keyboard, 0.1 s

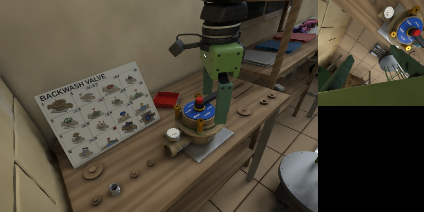R 102 228 320, 0 100 0, 1 0 100, 104. Base. Camera 529, -6 57 82, 99 11 0

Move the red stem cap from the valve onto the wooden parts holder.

> d1 f2 w12 q3
